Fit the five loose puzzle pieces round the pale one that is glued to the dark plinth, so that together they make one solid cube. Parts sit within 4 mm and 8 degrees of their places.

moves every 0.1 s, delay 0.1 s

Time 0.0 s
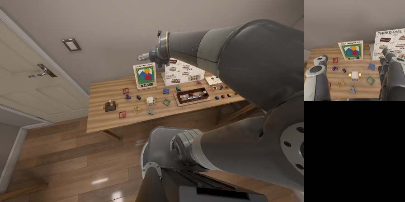C561 R503611384481574565598515512152t500408676i530590678m500590678r470590678e542523251

hold
Ri500503499r500503499
Ri500513494r500513494
Ri500520490r500520490
Ri500527483r500527483
Ri500521485r500521485
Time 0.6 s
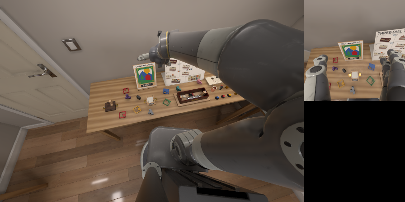C561 R503611384481574565598515512152t500408676i530606671m500590678r470606671e542523251

Ri500514489r500514489
Ri500507494r500507494
hold
hold
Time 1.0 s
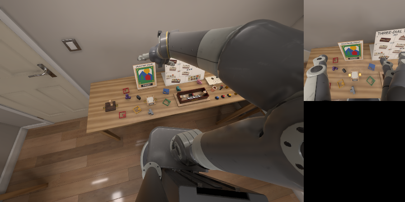C561 R503611384481574565598515512152t500407676i530624658m500590678r470624658e542523251

B505500500
B518500500
B532500500
B539500500
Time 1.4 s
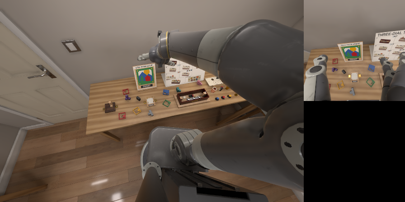C561 R504610384481573565598514512152t500407676i530624657m500590678r470624657e542523250

B535500500
B522500500
hold
hold
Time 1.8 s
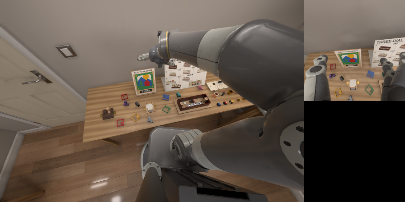C561 R503611384481574565598515512152t500407676i530624657m500590678r470624657e542523250

hold
hold
hold
hold
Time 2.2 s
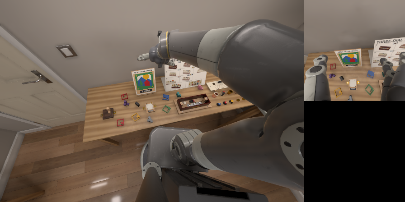C561 R503611384481574565598515512152t500407676i530624657m500590678r470624657e542523251

R501503499499499499500t500503500m500497500
R502508499498497499500t500512500m500489500
R503514499496495498500m500489500
R504519498493492496500t500510499m500490499
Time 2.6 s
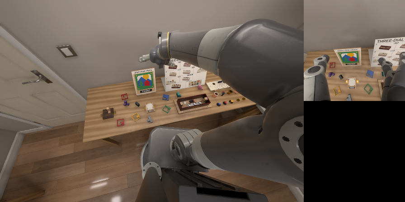C561 R504613383480575563598514515144t500415677i530624657m500582679r470624657e542523252

R505524498491490495500t500508499m500490499
R505529497489488494500t500507500m500496500
R506529497490485495500t500507500m500495500
R506529496492484497500t500498501i500499501m500494501r500500501
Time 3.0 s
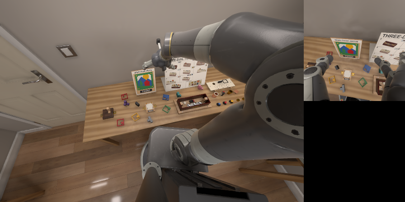C561 R506623382478584550596509527125t500424676i530624657m500572678r470624657e541522261

R507528496495483498500t500507502i500495504m500478501r500495504
R507527496497482499500t500502500i500501500m500499500r500499500
R507528495499481500500t500503499r500501499
R508528494501481501500t500501498r500503497
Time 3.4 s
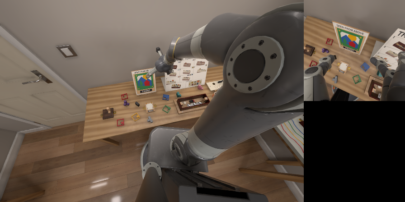C561 R508636380470589535586509551108t500428677i530622659m500559679r470619662e538523272

R508530493504482502500
R508531492506483502500r500505496
R508530491507486502500r500503497
R507527492507488501500
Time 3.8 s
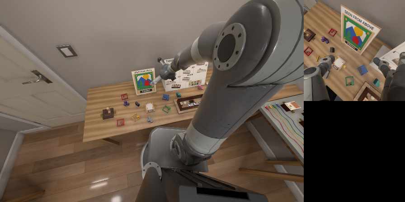C561 R512651376458586529566507575116t500430676i530625657m500569678r470620662e538525282

R506522493506491500500r500505496
R504518494504493500500r500503497
R503512496503495500500
R502506499502497500500r500505496
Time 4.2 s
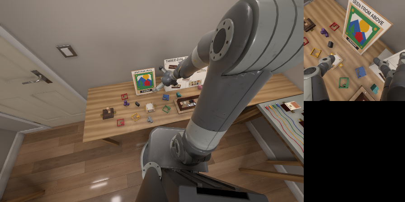C561 R514661374453583530556501583116t500430676i530625657m500569678r470619662e539527289

R501503499r500503497
hold
Rr500505496
Rr500504497
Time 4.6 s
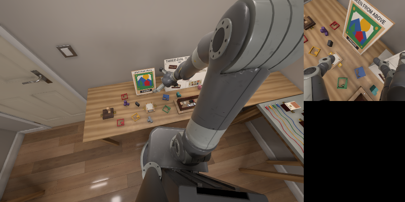C561 R514662374453583530554500584116t500430676i530625657m500569678r470617663e540528291

hold
Rr500505496
Rr500504496
hold
R500499500t500504500m500496500
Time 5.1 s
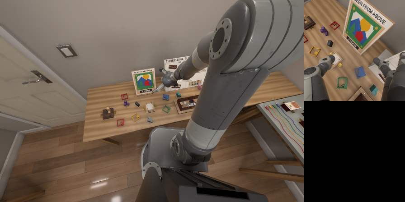C561 R514662374453583530554500584116t500430676i530625657m500569678r470622660e540528291

R500495500t500512500m500489500
R502489500500499500500m500489500
R508484502500496500500t500509500m500489500
R515481504499492499500t500505500m500488500
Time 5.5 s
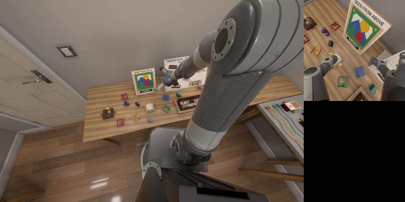C561 R515658374452583530553500585096t500439676i530625657m500559678r470620661e540527289

R521484506499486498500t500504500m500488500
R524489507499480498500t500506500m500488500
R528493508499474497500t500508500m500488500
R532494509499470496500t500509500m500488500
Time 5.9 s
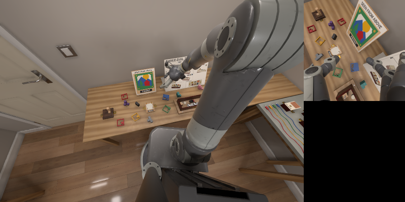C561 R525652376449585517530499595077t500444676i530625657m500545678r470620661e542528291

R535496510500468496500t500512500m500488500
R535499510500467496500t500512500m500495500
R535503510500466496500t500512500m500494500
R533507510501466497500t500512500m500497500
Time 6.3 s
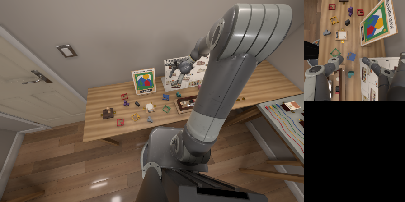C561 R538651379452587496487498599055t500455676i530625657m500533678r470620661e547534304

R531514509502467497500t500502500i500499501m500494499
R528520507503467497500t500510498i500495505m500482495r500502499
R523525506503467497500t500502500i500499500m500499500r500504496e503521526
R519528506503467497500t500510498i500497502m500491497r500502498
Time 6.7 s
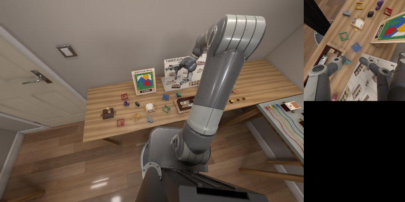C561 R554658382465590474435496576032t500466675i530623659m500521676r470621660e553543317

R514531505504467497500t500501501i500503497m500509502r500503497
R511533503504468498500i500503498r500502498
R508533501504469498500
R505531502504471499500
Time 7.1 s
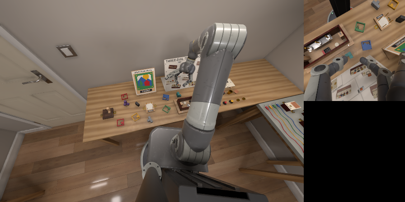C561 R560672384483593466406496534036t500468676i530625657m500528677r470624657e553551327

R502527501504475499500
R501524500504478500500
R501523500503481500500
R501523500502485500500
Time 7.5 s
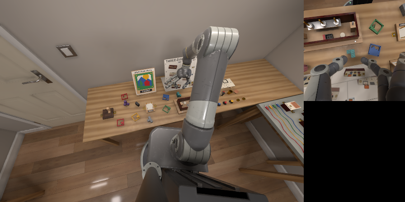C561 R562684384496594467400495496038t500468676i530625657m500529678r470624657e553556331

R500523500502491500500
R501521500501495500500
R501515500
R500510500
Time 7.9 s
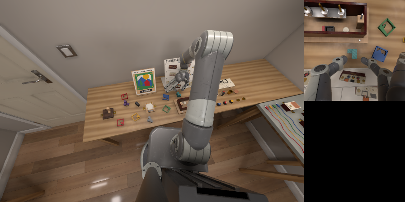C561 R562694384501595468402495483038t500468676i530625657m500529678r470624657e553560334

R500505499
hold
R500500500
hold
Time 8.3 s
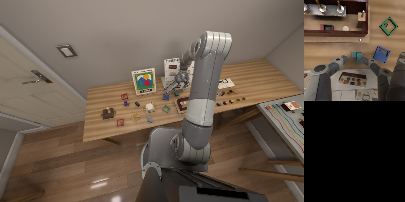C561 R562696384501595468402495483038t500468676i530625657m500529678r470624657e553561335

hold
hold
R500496500
R499491500501499500500
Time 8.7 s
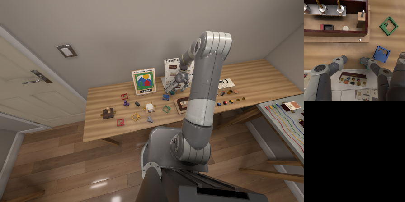C561 R562695384501595468402495483038t500468676i530625657m500529678r470624657e553561335

R495486501503498501500
R490484503505498501500
R484492505507497501500
R481501506507497502500
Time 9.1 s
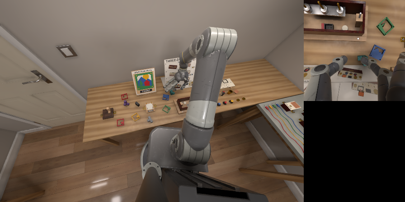C561 R560690385500596473402495481038t500468676i530625657m500529678r470624657e552557332

R486509505506497502500
R493513503504498501500
R497512500502499501500
R499507500
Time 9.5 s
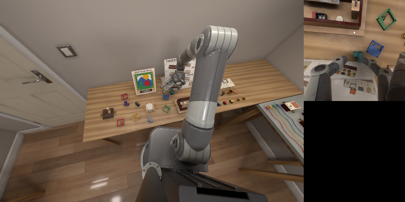C561 R554694387499598481403495476038t500468676i530625657m500529678r470624657e551555331

R500503500
hold
hold
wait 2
R500496500
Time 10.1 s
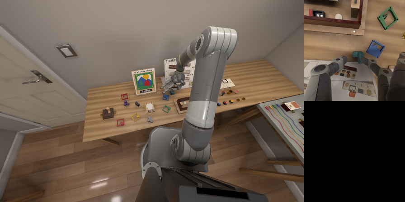C561 R554695387499598482403495476038t500468676i530625657m500529678r470624657e552556331

R499492501
R496487502500499499500
R491485503500498499500
R484492506500497500500
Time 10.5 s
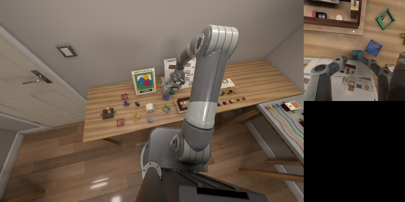C561 R553692388500598482403495475038t500468676i530625657m500529678r470624657e551554330

R481502508500497500500e488504506
R486510506500498500500
R493514503
R498511501
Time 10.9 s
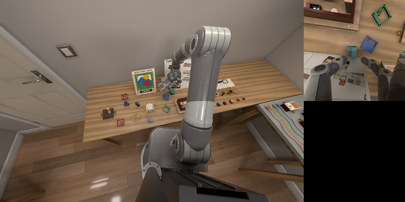C561 R546693390501598482404495471039t500468676i530625657m500529678r470625657e547556331

R500507500
hold
hold
hold
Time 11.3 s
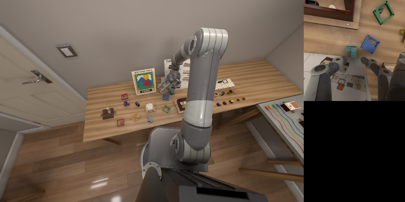C561 R546696391500598482404495471039t500468676i530625657m500529678r470625657e547558333

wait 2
R500504500500499500500
R501508499500498500500
R501512498
R501515498500499500500
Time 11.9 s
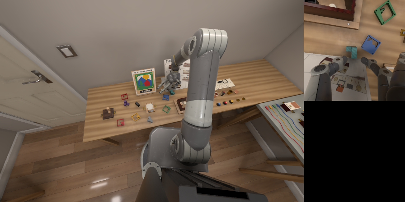C561 R546697391501598482405495470039t500468676i530625657m500529678r470625657e547559334

R500513499
R500508500
hold
hold
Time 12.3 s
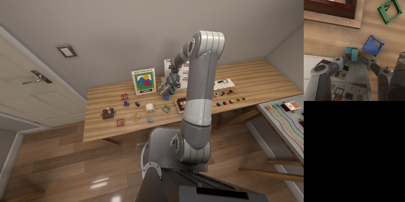C561 R546703390501598482405495469039t500468676i530625657m500529678r470625657e547561336

hold
Rt500509500m500492500
Rt500512500m500489500
Rt500512500m500489500
Rt500505499i500499501m500494499r500499501
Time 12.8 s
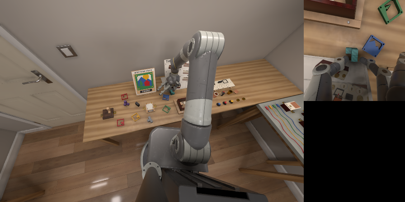C561 R546703390501598482405495469031t500471676i530625657m500526678r470625657e547561336

Rt500503500i500500499m500498500r500501500
Rt500504498i500499500m500494498r500499501
Rt500510497i500497503m500486495r500494505
Rt500516494i500495504m500477490r500493506
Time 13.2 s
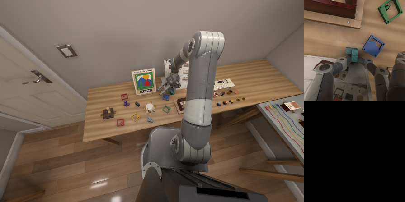C561 R546703390501598482405495469016t500479676i530621660m500518678r470625657e547561336

R500498500i500494505r500492506
R500493500i500492506r500492506
R500485500t500513495i500492506m500480492r500492506
R500477500t500512495m500481492r500492505
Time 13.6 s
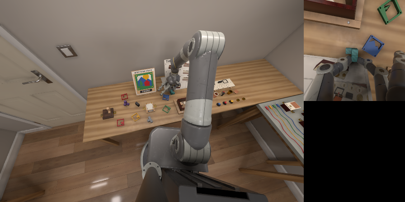C561 R546702390501598482405495469013t500481675i530615666m500517677r470615664e547561335

R500466499t500511496i500495503m500482493r500492505
R500456498499501500500i500498501m500483493r500492505
R500449496499506500500i500498501r500492505
R500445493499514500500t500510496i500496502m500484494r500492504
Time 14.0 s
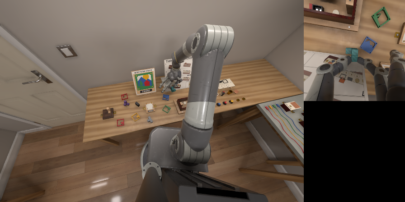C561 R546687390501598482405495469013t500481675i530607670m500517677r470606671e547553329

R492454484499522500500i500495503r500493504
R479474471499529500500i500495503r500494503
R464490467499533500500i500496502
R452497471500534500500
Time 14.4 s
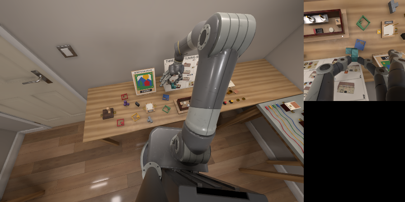C561 R543669384496598483400495494013t500481675i530604672m500517677r470598675e545541315

R447500476500535500500
R445500479499535501500i500497501e478491481
R444499480499535501500
R444499479500534501500t500509497i500497501
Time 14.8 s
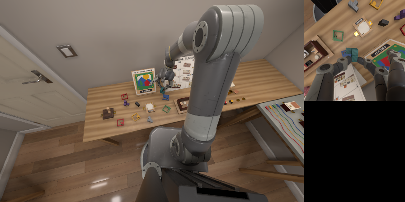C561 R519668371487598488415495552013t500481675i530599674m500517677r470595676e536535306

R446500480500534501500i500497501
R448500481500533500500
R449499482500531500500
R450499482500530501500m500485494
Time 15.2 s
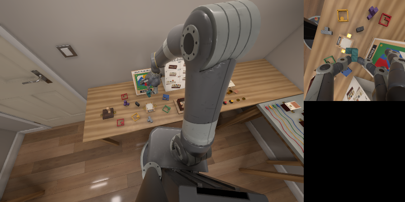C561 R497667364483598495447495585013t500481676i530596676m500517677r470595676e527531297

R453500482500530501500m500486495
R455500484500529501500
R456499484500527501500
R456499484501527500500
